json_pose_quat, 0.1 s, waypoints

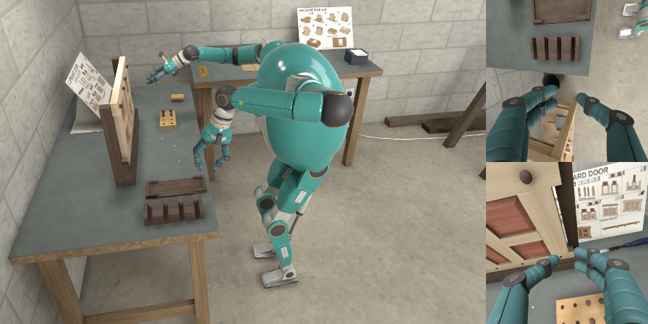R 579 -389 992, 85 -1 -53, -9 -99 -12, 21, tips 0 -20 145, 12 18 146, -12 19 147. L 395 397 1021, 28 0 -96, -96 3 -28, 27, tips 0 23 146, 12 -22 147, -12 -22 147. Base. Camera 481 1363 1703, -16 -80 -57, -98 19 1
{"right": {"position": [0.579, -0.389, 0.992], "rotation": [0.030, -0.871, 0.066, -0.485], "gripper": 0.021, "thumb": [0.000, -0.020, 0.145], "index": [0.012, 0.018, 0.146], "middle": [-0.012, 0.019, 0.147]}, "left": {"position": [0.395, 0.397, 1.021], "rotation": [0.101, -0.691, 0.709, -0.096], "gripper": 0.027, "thumb": [0.000, 0.023, 0.146], "index": [0.012, -0.022, 0.147], "middle": [-0.012, -0.022, 0.147]}, "base": [0.000, 0.000, 0.000]}

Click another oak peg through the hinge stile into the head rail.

{"right": {"position": [0.562, -0.395, 0.959], "rotation": [0.015, -0.920, 0.055, -0.387]}, "left": {"position": [0.395, 0.397, 1.020], "gripper": 0.028}}
